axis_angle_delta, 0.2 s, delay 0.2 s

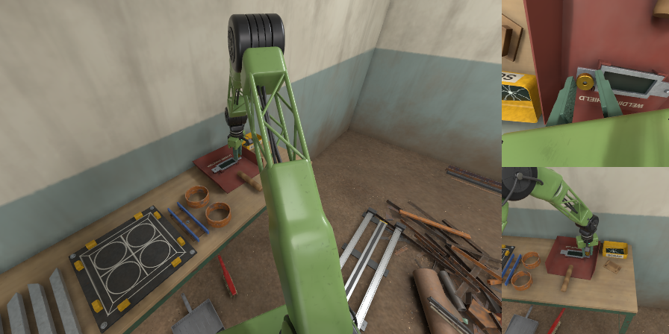R 896 -72 845, 1 0 -100, -75 66 -1, 33. Base. Camera 20 166 1523, 73 -26 -64, -34 -94 0

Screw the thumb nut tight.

position: 0.0 -0.1 0.0; rotation: -0.01 0.01 1.00 37.6
base: 0.0 0.0 0.0
